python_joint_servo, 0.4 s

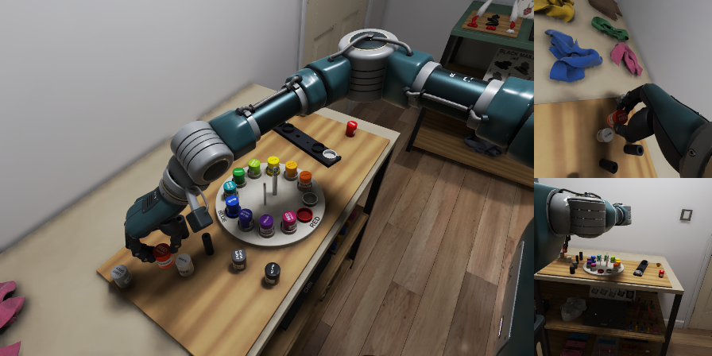R joints 89 15 -98 87 72 -47 30, 572 150 119, 0 0 -100, 64 77 1, 22, tips 15 28 124, 24 65 125, 6 65 125, -10 41 58, -21 41 53. Torso joints 690. Base. Camera 233 289 609, 42 -57 -71, -82 -58 -1
arm.servo_j([1.555, 0.262, -1.716, 1.511, 1.251, -0.828, 0.518])
arm.gripper.move(0.022)
arm.move_thumb(0.015, 0.028, 0.124)
arm.move_index(0.024, 0.065, 0.125)
arm.move_middle(0.006, 0.065, 0.125)
arm.move_ring(-0.010, 0.041, 0.058)
arm.move_little(-0.021, 0.041, 0.053)
torso.move(0.690)
base.move(0.000, 0.000, 0.000)

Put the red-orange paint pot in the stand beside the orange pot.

arm.servo_j([1.587, 0.534, -1.743, 1.852, 1.072, -0.918, 0.829])
arm.gripper.move(0.007)
arm.move_thumb(0.018, 0.055, 0.114)
arm.move_index(0.021, 0.049, 0.120)
arm.move_middle(0.005, 0.052, 0.120)
arm.move_ring(-0.011, 0.042, 0.056)
arm.move_little(-0.021, 0.042, 0.051)
torso.move(0.693)
